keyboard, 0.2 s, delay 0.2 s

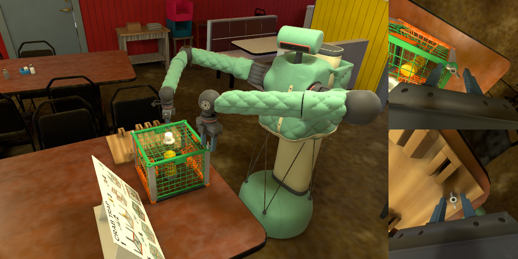R -154 871 1461, 0 100 0, 6 0 100, 34. L 62 677 968, 0 100 0, 64 0 -77, 50. Camera 903, 0 53 85, 100 0 0

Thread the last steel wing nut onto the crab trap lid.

R> f1 w1 x34 L> a1 x45
